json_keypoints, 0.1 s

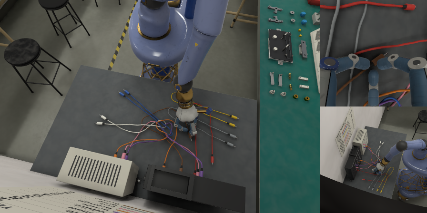R 479 264 16, 44 32 -84, 83 -50 25, 15, tips 0 -16 133, 13 8 133, -13 7 133. Base. Camera 727 165 809, -39 -7 -92, -22 98 2
{"arm": {"points": [425.6, 225.3, 116.9, 464.5, 272.3, 12.1, 493.2, 255.0, 20.7], "thumb": [0.0, -15.6, 132.5], "index": [13.0, 7.7, 132.8], "middle": [-13.2, 7.5, 132.8]}, "base": [0.0, 0.0, 0.000]}

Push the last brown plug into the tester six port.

{"arm": {"points": [427.0, 224.8, 111.4, 465.1, 272.7, 6.7, 493.8, 255.9, 15.1], "thumb": [0.0, -15.2, 132.8], "index": [12.7, 7.1, 133.0], "middle": [-13.3, 7.5, 132.7]}, "base": [0.1, 0.0, -0.001]}
